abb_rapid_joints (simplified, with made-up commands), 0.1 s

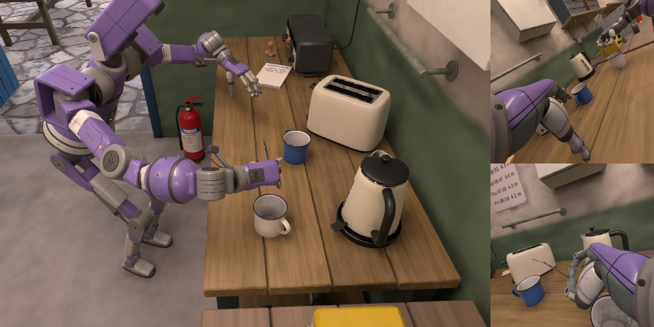R joints 107 33 -38 39 108 -65 -12, 729 -211 1027, 2 80 -60, 95 18 27, 0, tips 20 38 105, 23 51 109, 6 45 63, -10 43 56. L joints 76 58 -24 132 57 -72 32, 516 171 1007, 32 -17 -93, -85 38 -36, 96, tips 15 12 123, 21 -106 124, 4 -106 125, -13 -107 122. Torso joints 340. Camera 905 -933 1691, -25 71 -66, 95 32 -2
T_ROB_R: MoveAbsJ [107.0,32.6,-38.0,39.0,108.4,-65.3,-11.5], v10, fine, tool0;
T_ROB_R: g_MoveTo 0.0;
T_ROB_R: Set_thumb [19.9,38.0,104.9];
T_ROB_R: Set_index [22.9,50.7,108.6];
T_ROB_R: Set_middle [6.5,45.0,62.8];
T_ROB_R: Set_ring [-10.3,42.8,56.3];
T_ROB_L: MoveAbsJ [76.3,58.1,-24.1,131.8,57.4,-72.2,31.7], v10, fine, tool0;
T_ROB_L: g_MoveTo 96.0;
T_ROB_L: Set_thumb [15.0,12.0,123.1];
T_ROB_L: Set_index [21.1,-105.7,124.2];
T_ROB_L: Set_middle [4.0,-106.2,125.3];
T_ROB_L: Set_ring [-12.5,-106.9,121.5];
Set_torso [340.0];

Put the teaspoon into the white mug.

T_ROB_R: MoveAbsJ [104.5,33.3,-34.9,37.8,110.9,-62.9,-9.5], v150, fine, tool0;
T_ROB_R: Set_thumb [20.5,43.5,103.0];
T_ROB_R: Set_index [20.3,42.7,102.4];
T_ROB_R: Set_middle [6.5,44.4,63.4];
T_ROB_R: Set_ring [-10.3,42.0,57.0];
